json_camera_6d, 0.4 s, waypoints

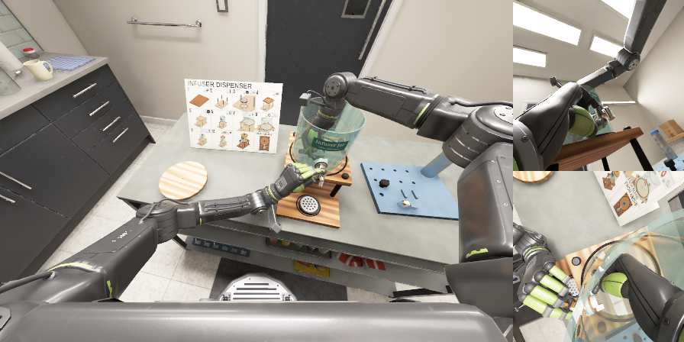R 189 -40 574, 11 98 16, -38 -11 92, 0, tips 37 80 90, 19 34 114, 6 43 74, -10 40 66, -21 39 60. L 194 12 529, 95 -25 19, 0 61 80, 6, tips 15 -34 124, 15 -63 125, 7 -46 62, -10 -43 56, -22 -42 51. Base. Head 0 52. Camera 597, 0 -62 -78
{"right": {"position": [0.189, -0.040, 0.574], "rotation": [-0.920, 0.161, -0.356, -0.375, -0.106, 0.921], "gripper": 0.000, "thumb": [0.037, 0.080, 0.090], "index": [0.019, 0.034, 0.114], "middle": [0.006, 0.043, 0.074], "ring": [-0.010, 0.040, 0.066], "little": [-0.021, 0.039, 0.060]}, "left": {"position": [0.194, 0.012, 0.529], "rotation": [0.314, 0.756, -0.575, -0.002, 0.606, 0.795], "gripper": 0.006, "thumb": [0.015, -0.034, 0.124], "index": [0.015, -0.063, 0.125], "middle": [0.007, -0.046, 0.062], "ring": [-0.010, -0.043, 0.056], "little": [-0.022, -0.042, 0.051]}, "base": [0.000, 0.000, 0.000], "head": [0.001, 0.899]}

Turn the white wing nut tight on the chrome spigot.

{"right": {"position": [0.188, -0.038, 0.574], "rotation": [-0.921, 0.163, -0.354, -0.372, -0.098, 0.923], "gripper": 0.000, "thumb": [0.036, 0.083, 0.087], "index": [0.020, 0.048, 0.122], "middle": [0.006, 0.043, 0.075], "ring": [-0.010, 0.040, 0.066], "little": [-0.021, 0.039, 0.060]}, "left": {"position": [0.194, 0.012, 0.530], "rotation": [0.313, 0.754, -0.578, -0.006, 0.610, 0.792], "gripper": 0.000, "thumb": [0.021, -0.069, 0.106], "index": [0.026, -0.016, 0.094], "middle": [0.006, -0.046, 0.061], "ring": [-0.011, -0.043, 0.055], "little": [-0.022, -0.042, 0.050]}, "base": [0.000, 0.000, 0.000], "head": [0.000, 0.898]}
